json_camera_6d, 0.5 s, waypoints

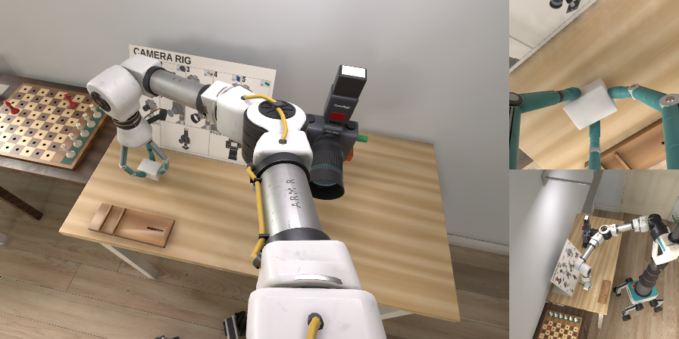R -297 -4 830, -3 54 84, 18 83 -52, 42, tips 0 -27 198, 23 13 199, -25 15 199. Base. Camera 767, 2 -53 -85
{"arm": {"position": [-0.297, -0.004, 0.830], "rotation": [0.983, -0.138, 0.124, 0.183, 0.833, -0.522], "gripper": 0.042, "thumb": [0.000, -0.027, 0.198], "index": [0.023, 0.013, 0.199], "middle": [-0.025, 0.015, 0.199]}, "base": [0.000, 0.000, 0.000]}

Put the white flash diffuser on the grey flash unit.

{"arm": {"position": [-0.307, -0.033, 0.802], "rotation": [0.966, -0.074, 0.247, 0.188, 0.857, -0.480], "gripper": 0.027, "thumb": [0.000, -0.004, 0.192], "index": [-0.006, -0.003, 0.187], "middle": [0.005, -0.005, 0.187]}, "base": [0.000, 0.000, 0.000]}
